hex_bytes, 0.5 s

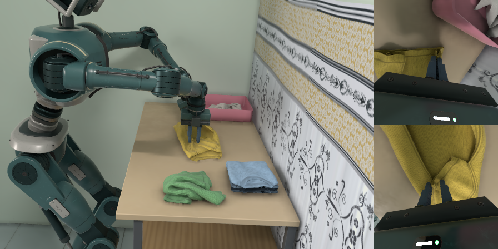R 65 624 1433, 1 100 9, 100 -1 5, 22. L 93 612 1618, 46 88 10, 88 -47 12, 2. Base. Camera 646, 2 37 93, 100 -6 0

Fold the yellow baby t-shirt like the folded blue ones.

8087C5800800800800E91800800800800800800FFF800800800
